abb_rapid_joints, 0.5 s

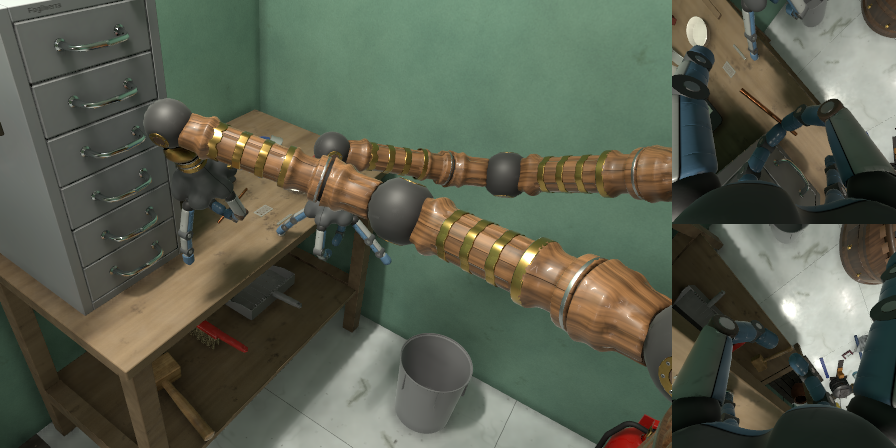R joints 23 59 -68 75 56 -104 -58, 768 -115 8, -8 -2 -100, -18 98 0, 29, tips 0 -24 163, 146 0 158, 0 24 163, -146 0 157. L joints -22 76 62 51 -37 -110 -16, 899 115 187, 0 -42 -91, -100 0 0, 0, tips 0 9 162, 122 0 174, 0 -9 163, -122 0 174. Torso joints 267. Camera 240 758 860, 41 -68 -60, -82 -56 8
T_ROB_R: MoveAbsJ [23.1,58.9,-67.9,74.5,55.6,-103.6,-57.8], vmax, fine, tool0;
T_ROB_R: g_MoveTo 28.6;
T_ROB_R: Set_thumb [0.0,-24.4,162.8];
T_ROB_R: Set_index [145.6,0.0,157.9];
T_ROB_R: Set_middle [0.0,23.8,162.9];
T_ROB_R: Set_ring [-146.3,-0.1,157.1];
T_ROB_L: MoveAbsJ [-22.0,76.5,61.7,51.5,-36.5,-110.4,-15.8], vmax, fine, tool0;
T_ROB_L: g_MoveTo 0.0;
T_ROB_L: Set_thumb [0.0,9.5,162.3];
T_ROB_L: Set_index [121.5,0.0,174.3];
T_ROB_L: Set_middle [0.0,-9.2,162.5];
T_ROB_L: Set_ring [-121.9,0.0,174.0];
Set_torso [266.7];

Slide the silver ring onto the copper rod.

T_ROB_R: MoveAbsJ [19.0,62.7,-65.4,67.4,56.0,-102.1,-60.5], vmax, fine, tool0;
T_ROB_R: g_MoveTo 29.2;
T_ROB_R: Set_thumb [0.0,-24.3,162.7];
T_ROB_R: Set_index [145.9,0.0,157.6];
T_ROB_R: Set_middle [0.0,24.3,163.6];
T_ROB_R: Set_ring [-145.5,-0.1,157.4];
T_ROB_L: MoveAbsJ [-22.0,76.5,61.7,51.4,-36.5,-110.3,-15.8], vmax, fine, tool0;
T_ROB_L: Set_thumb [0.0,6.6,160.2];
T_ROB_L: Set_index [121.2,0.0,174.5];
T_ROB_L: Set_middle [0.0,-5.4,160.0];
T_ROB_L: Set_ring [-122.0,0.0,173.9];
